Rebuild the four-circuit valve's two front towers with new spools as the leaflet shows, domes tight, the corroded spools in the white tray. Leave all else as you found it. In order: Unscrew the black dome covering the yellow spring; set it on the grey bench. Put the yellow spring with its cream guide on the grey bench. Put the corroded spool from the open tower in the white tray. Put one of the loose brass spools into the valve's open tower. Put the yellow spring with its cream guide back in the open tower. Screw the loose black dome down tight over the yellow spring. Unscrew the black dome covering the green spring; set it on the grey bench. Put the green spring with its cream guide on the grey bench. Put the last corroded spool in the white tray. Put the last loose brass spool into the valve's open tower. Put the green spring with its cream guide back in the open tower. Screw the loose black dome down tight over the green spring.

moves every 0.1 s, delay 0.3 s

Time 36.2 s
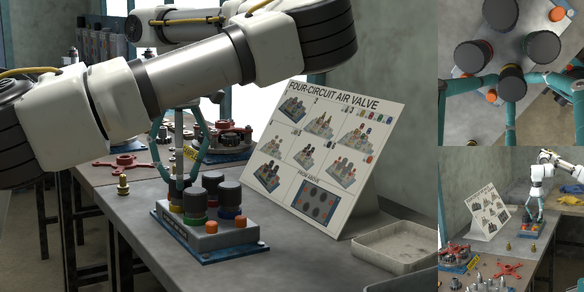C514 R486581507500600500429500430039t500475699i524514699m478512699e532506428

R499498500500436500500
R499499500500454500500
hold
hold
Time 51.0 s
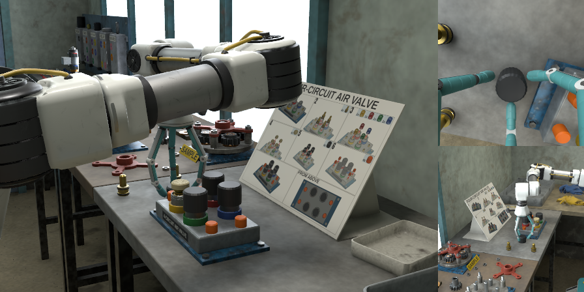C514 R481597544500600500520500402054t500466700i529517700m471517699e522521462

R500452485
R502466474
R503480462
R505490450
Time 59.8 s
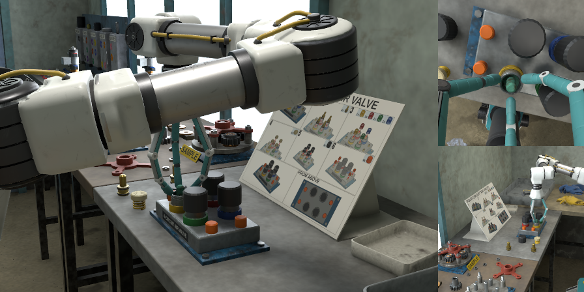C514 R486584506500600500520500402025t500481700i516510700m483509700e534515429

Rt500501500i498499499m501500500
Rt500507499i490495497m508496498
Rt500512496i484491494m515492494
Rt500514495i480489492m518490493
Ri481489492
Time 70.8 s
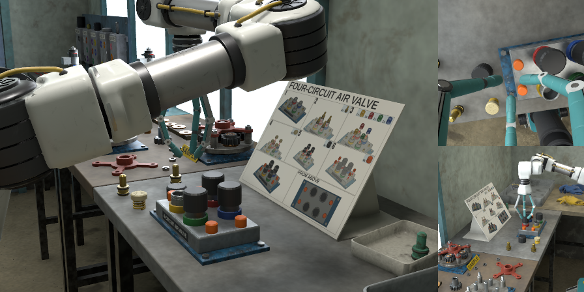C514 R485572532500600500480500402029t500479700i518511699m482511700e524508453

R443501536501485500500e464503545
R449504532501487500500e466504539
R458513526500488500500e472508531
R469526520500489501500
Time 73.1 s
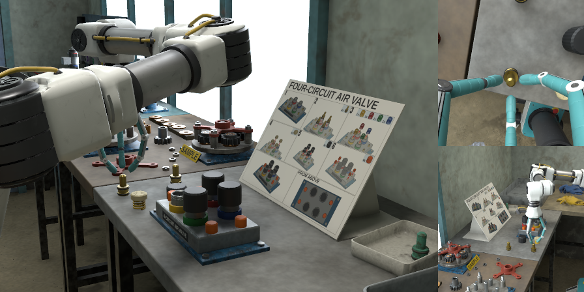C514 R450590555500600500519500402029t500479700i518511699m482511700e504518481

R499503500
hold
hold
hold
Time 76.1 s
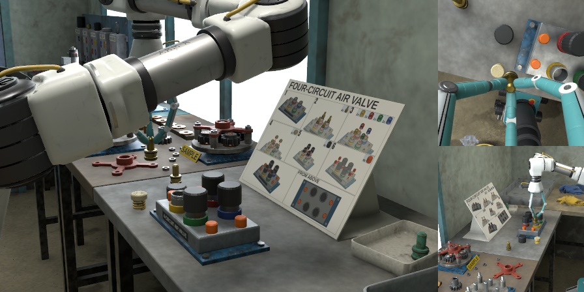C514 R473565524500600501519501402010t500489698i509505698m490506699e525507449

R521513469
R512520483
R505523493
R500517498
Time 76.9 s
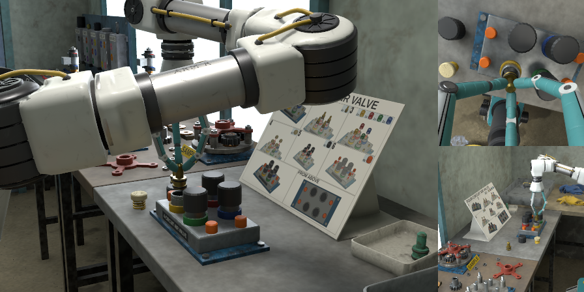C514 R486574506500600500519500402010t500489698i509505698m490506699e534515430

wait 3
R499499501
hold
hold
Ri480488491m520486491
hold
hold
R498502501
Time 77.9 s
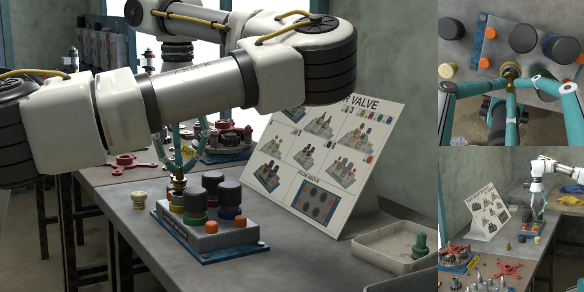C514 R486574506500600500519500402010t500489698i509505698m490506699e534515430

R498507501
R498510501
R498511500
R499511500
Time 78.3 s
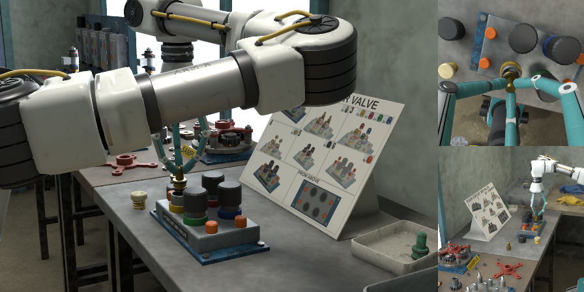C514 R486575506500600500519500402010t500488698i509505698m490506699e534515430

R499512500
R498513500
R498513500
R498512501
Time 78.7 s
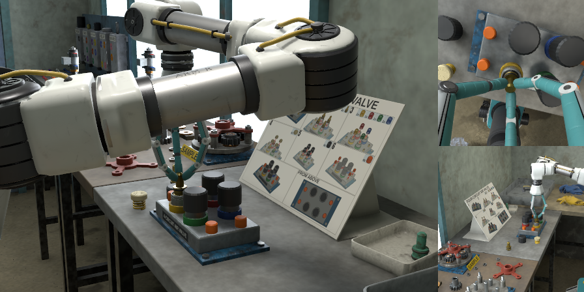C514 R486579506500600500519500402010t500488698i509505698m490506699e535518430

R498511501
R498510501
R498509500
hold
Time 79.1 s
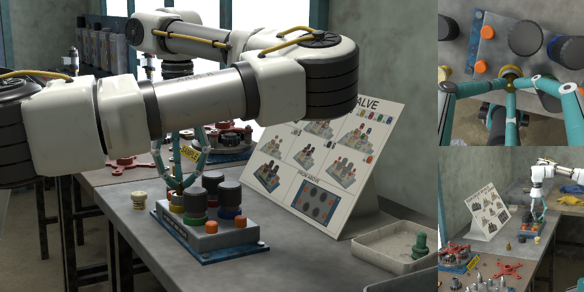C514 R486583506500600500519500402010t500488698i509505698m490506699e535521430

R498503500
R498501500
R498500500
R498499500
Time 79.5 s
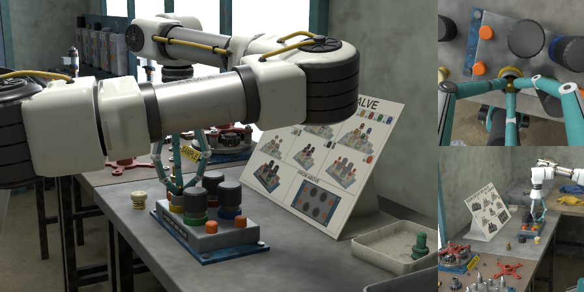C514 R486584506500600501519500402010t500488698i509505698m490506699e535522430

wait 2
Rt500511496i485491493m515490493
Rt500504499i495497498m505497498
R498500501t500499500i501500500m499500500
Rt500499500i501501500m499501500
Rt500498500i501501500m498501500
Rt500498500i501501500m498501500
Rt500494500i505503500m495503500
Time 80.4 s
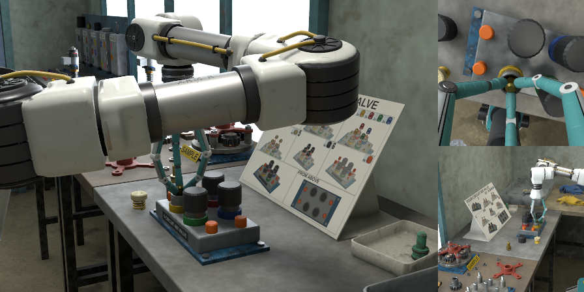C514 R486584506500600500519500402014t500487698i511506699m488507699e535522430

Rt500488500i511506500m490506500
Rt500487501i513507501m489506501
hold
hold
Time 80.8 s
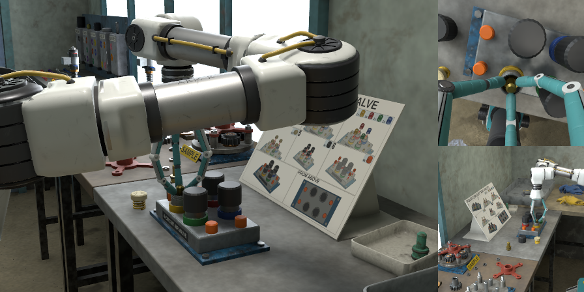C514 R486585506500600500519500402027t500479699i516509699m483510699e535522430

Rm498501500
R498497500
R498486500e499490498
R498475501e497482499
R496469503
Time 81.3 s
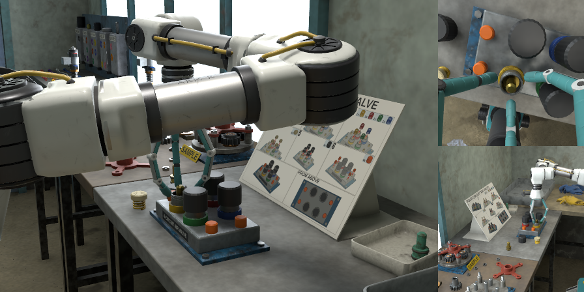C514 R486585506500600500519500402045t500471699i525514700m475514700e535522430

R492471508
R483478517
R475486527
R465492537
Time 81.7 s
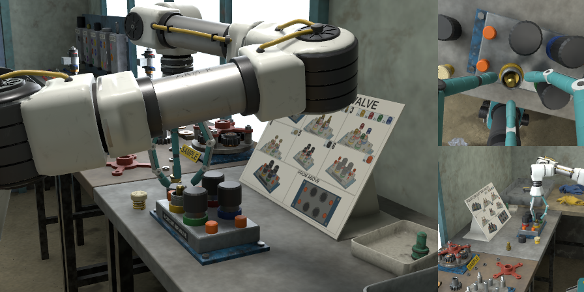C514 R485577507500600500520500402046t500471699i525514700m474515700e534515431

R460496543
R459499544e476492550
R461502541500500500500e476496546
R468508534e480501537
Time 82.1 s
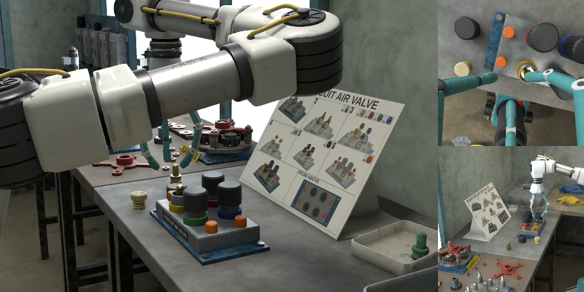C514 R477573516500600500520500402046t500471699i525514700m474515700e529512445

R475518526e485509529
R483531518e492516519
R489540511
R494542506
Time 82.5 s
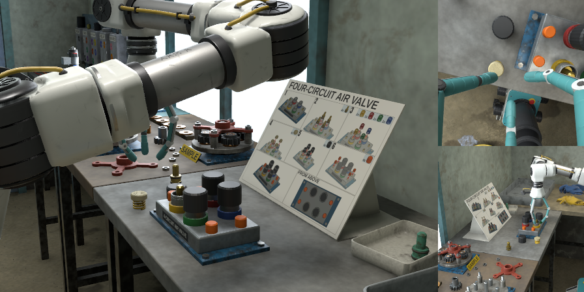C514 R465574529500600499519499402046t500471699i525514700m474515700e521511460

R497536502
R498524500
R498511500
hold
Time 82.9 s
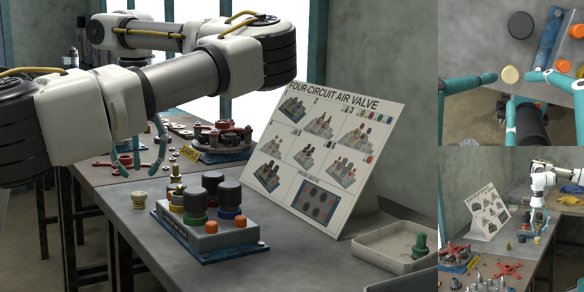C514 R462587533500600500519500402046t500471699i525514700m474515700e520519463

hold
hold
R500511500
R500522500
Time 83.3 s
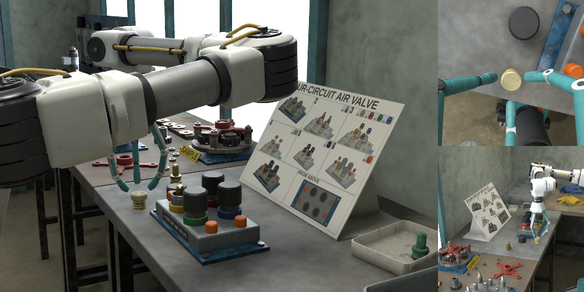C514 R462591533500600500519500402046t500471699i525514700m474515700e521520463

R500527500
R500523500
R499513501
R499506500
hold
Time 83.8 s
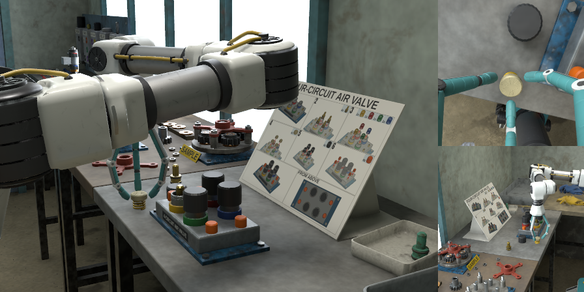C514 R462598533500600500519500402046t500471699i525514700m474515700e521525463

hold
hold
Rt500505500i495497500m505497500
Rt500511500i490495500m510494500
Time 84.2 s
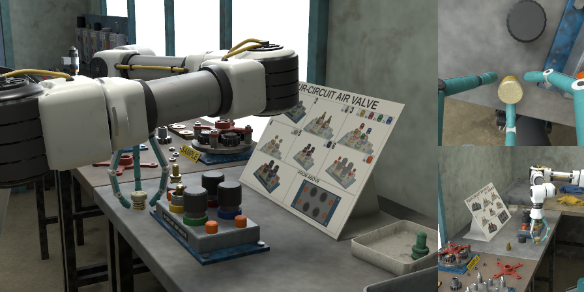C514 R462601533500600500519500402046t500471699i525514700m474515700e521526463

Rt500503499i495498499m505497499
Rt500508498i490494497m510494497
Rt500503500i497498500m503498500
Rt500503500i497498500m504498500
Rt500505499i493496498m508496498
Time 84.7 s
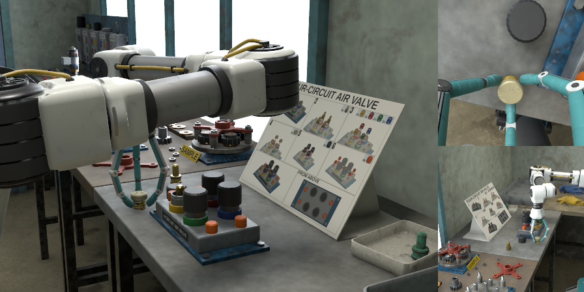C514 R462601533500600500519500402030t500478699i518511699m482510699e521526463

Rt500508498i489494496m511494496
R499493500t500507498
R499481501t500509497i488494496m511493496
R499465501e498480499
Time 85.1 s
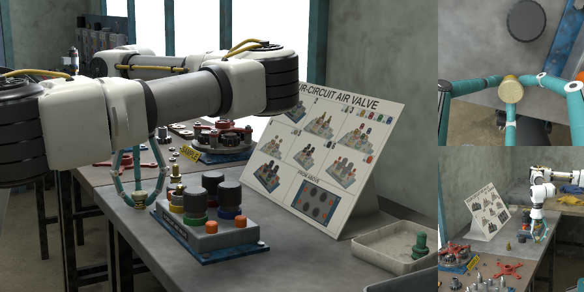C514 R462601533500600500519500402024t500481699i516509699m485509699e521526463

R498451500t500508498e497472498
R499444499i489493496m512493496e497468496
R501444497
R505452492
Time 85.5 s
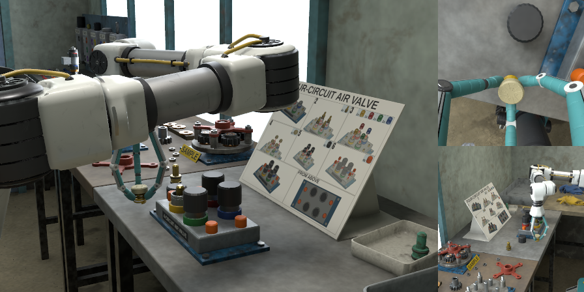C514 R462594533500600500520500402022t500482698i515509699m485509699e521520463

R511463486
R519475477
R528486467
R535494460e525502452
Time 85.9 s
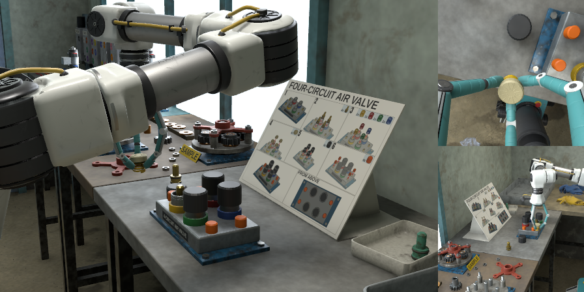C514 R463576532500600500520500402022t500482699i515509699m485509699e521512460

R539498455e525504446
R538500456
R534503461
R525509470
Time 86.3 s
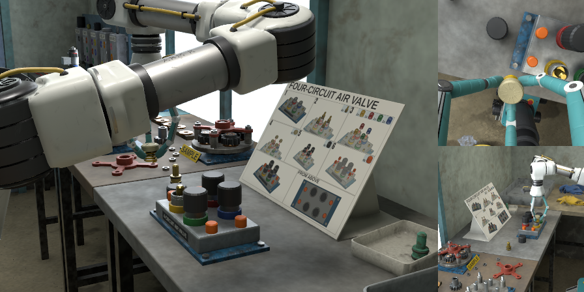C514 R473572521500600501519501402022t500482699i515509699m485509699e528511445

R515514481
R507514491
R502509497
hold
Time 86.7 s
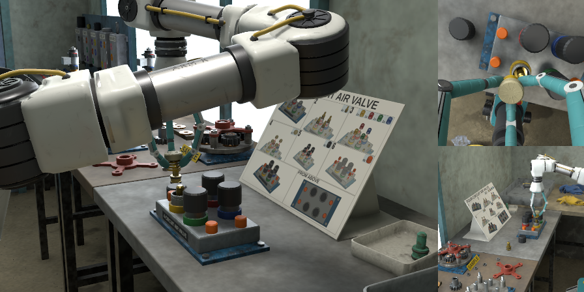C514 R484573508500600501519501402022t500482699i515509699m485509699e534515431

hold
hold
R499503501
R499507501
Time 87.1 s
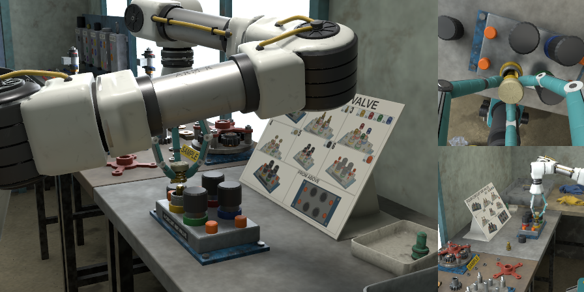C514 R486577506500600500520500402022t500482699i515509699m485509699e534517430

R498510500
R498511500
R499511500
R499512500
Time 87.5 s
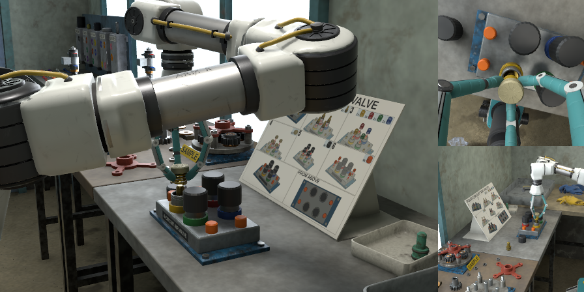C514 R486579507500600500520500402022t500482699i515509699m485509699e535518430

R499511500
R498511500e501505497
hold
Ri488495496m512494496
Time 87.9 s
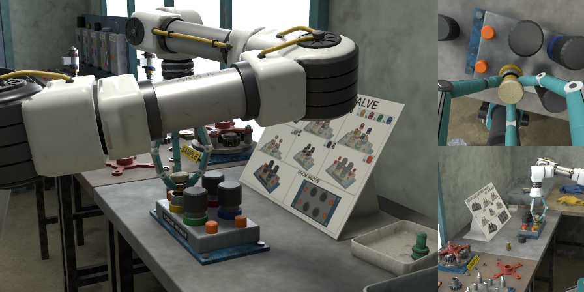C514 R486583506500600500519500402022t500482699i515509699m485509699e535521430

hold
hold
Rt500506498i491495497m509496497
Rt500502499i497498499m503499499
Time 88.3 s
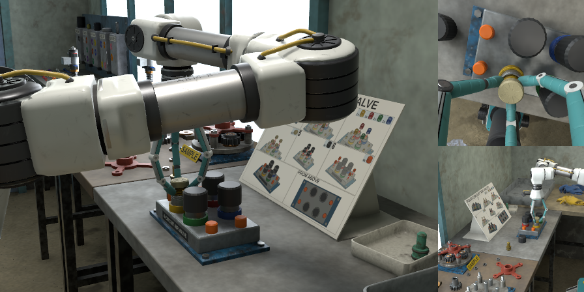C514 R486585506500600500519500402022t500482699i515509699m485509699e535521430

Rt500499500i501500500m499500500
Rt500499500i501501500m499500500
Rt500498500i501501500m499501500
Rt500498500i502501500m498501500
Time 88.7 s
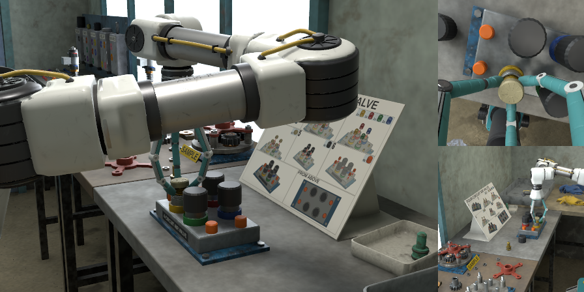C514 R486585506500600500519500402024t500481698i516510699m484510699e535521430

Rt500494500i506503500m494503500
Rt500489500i511506500m489506500
Rt500488501i511506501m489506501
hold
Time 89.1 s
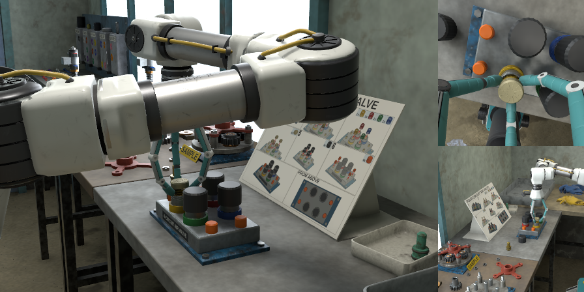C514 R486585506500600500519500402031t500477699i519511699m481511699e535521430

Rm497502500
hold
R499497501i501500500
R499486501m499500500
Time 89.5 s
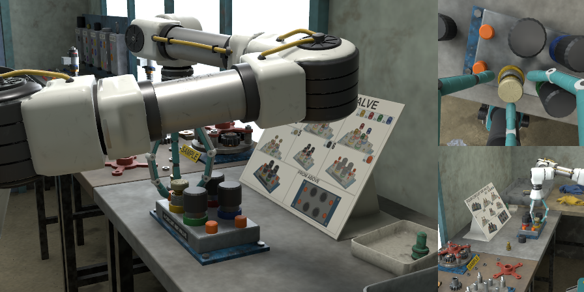C514 R486585506500600500519500402055t500466700i529517700m471517700e535521430

R499474501
R498468505500499500500
R497470510500498500500
R496478524500496500500
R494486538500494500500
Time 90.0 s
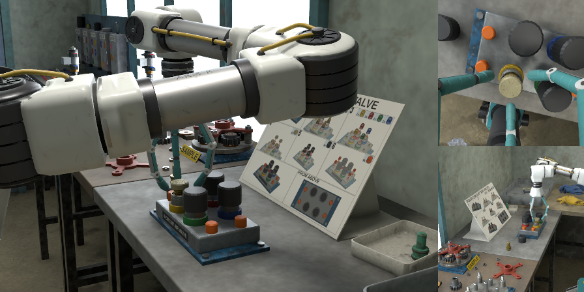C514 R486578507500600500520500402056t500466700i530517700m470517699e534517430

R492492551500493500500e485496544
R491496559500492499500e481497549
R491499561500492499500e478499550
R491501558500493499500e478502546
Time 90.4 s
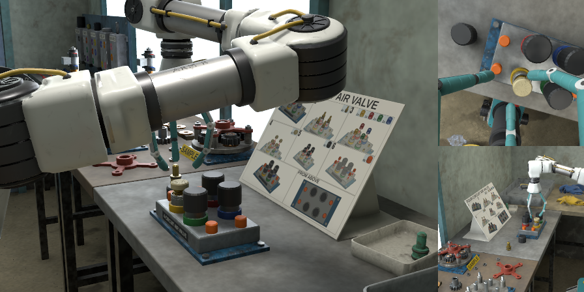C514 R484573517500600500526500403056t500466700i530517700m470517699e531515440

R492508549501494500500e481507538
R494516538501494500500
R496529526501494500500
R497540516501494500500
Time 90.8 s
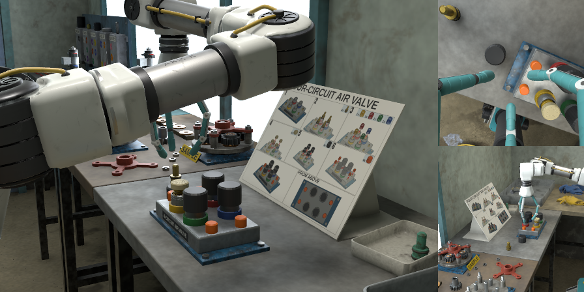C514 R482573537500600499534499406056t500466700i530517700m470517699e523514457

R498542509501495500500
R499537504501496499500
R498524501
hold
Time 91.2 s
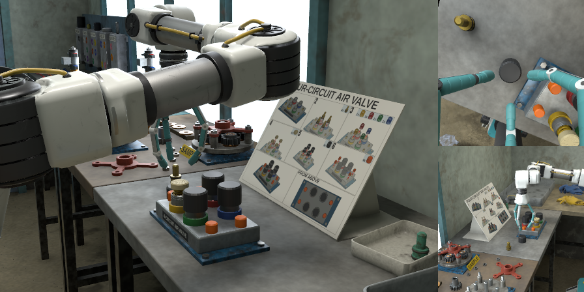C514 R481585544500600499540500408056t500466700i530517700m470517699e521522462

R499503500500500500500
hold
hold
hold
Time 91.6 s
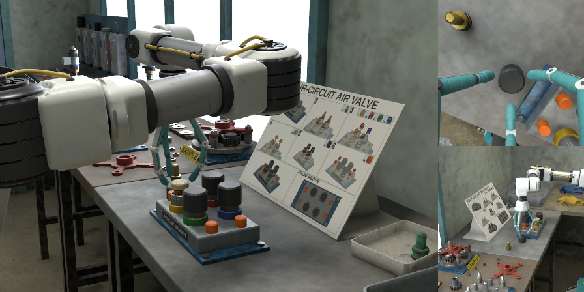C514 R481591544500600500542500409056t500466700i530517700m470517699e522525462

R499508500
R500516501e501507500
R500520500
R500516501
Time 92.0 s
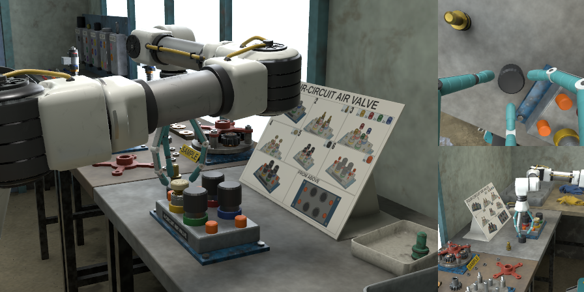C514 R481592544500600500542500409056t500466700i530517700m470517699e522526462

R499510500
hold
hold
hold
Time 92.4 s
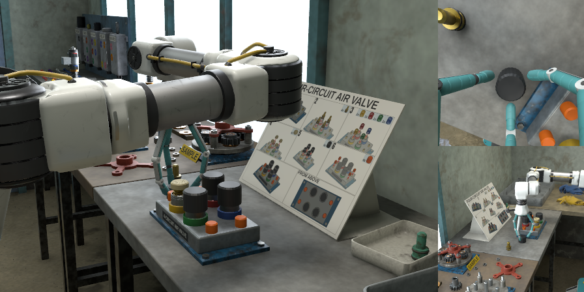C514 R482598544500600500542500409056t500466700i530517700m470517699e522528462

hold
Rt500505500i495497500m504498500
hold
Rt500505500i495497500m504498500
Rt500505500i496498500m504498500
Rt500501500i498499500m501500500
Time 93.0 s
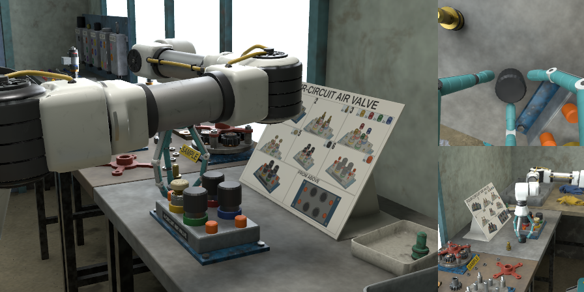C514 R482598544500600500542500409051t500468700i527516700m472516699e522528462

Rt500506498i493496498m507496498
Rt500511497i485491495m515491496
Rt500517495i478487492m522487493
R499492500i479488493
